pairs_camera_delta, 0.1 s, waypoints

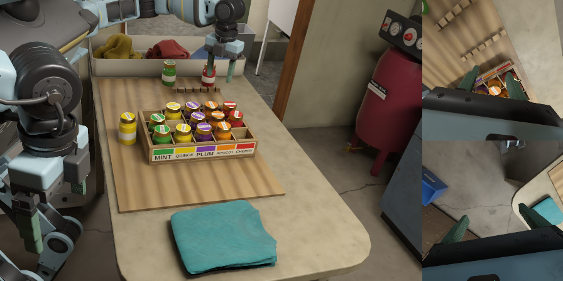R -217 103 572, -13 82 56, 21 -52 83, 110. L 26 -209 1288, -14 82 55, 88 36 -32, 58. Base. Camera 1470, 13 -82 -55

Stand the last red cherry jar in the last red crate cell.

R: position x=+0 y=+0 z=+0 | L: position x=-8 y=-44 z=+63 rotation rx=+0.2 ry=+0.4 rz=-0.1 | base forward=+0 left=+0 turn_left=+0.0
